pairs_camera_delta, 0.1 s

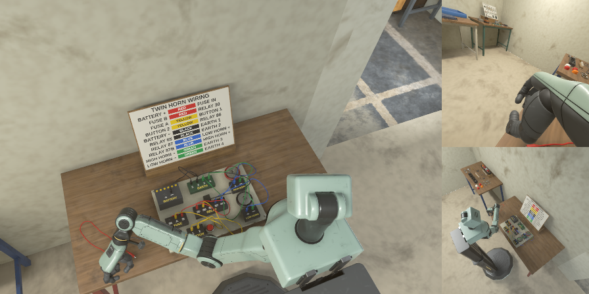R -391 510 1427, 17 73 66, -76 53 -38, 9, tips 22 36 129, 23 77 130, 8 52 89, -14 49 80. Base. Camera 1574, 3 -56 -83

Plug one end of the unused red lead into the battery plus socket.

position x=-6 y=+16 z=+13 rotation rx=-2.8 ry=-1.2 rz=-6.6 grip=-1 thumb thumb_x=-1 thumb_y=+0 thumb_z=+0 index index_x=-1 index_y=+0 index_z=+1 middle middle_x=+0 middle_y=+0 middle_z=+0 ring ring_x=+0 ring_y=+0 ring_z=+0 | base forward=+0 left=+0 turn_left=+0.0
